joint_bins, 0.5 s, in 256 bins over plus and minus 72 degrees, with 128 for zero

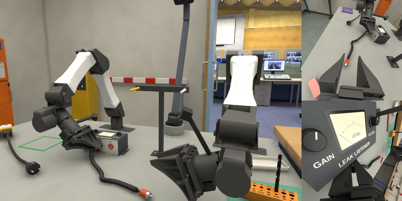R joints 4 28 101 53 46 -4, 372 -161 32, -8 70 -71, -8 71 70, 12. L joints -2 41 85 51 23 93, 497 138 108, 4 -92 -39, -100 -4 -1, 38. Camera 931 333 336, -88 -44 -17, -44 90 0

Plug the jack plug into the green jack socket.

127 128 128 129 128 128 90 128 128 128 128 128 128 130
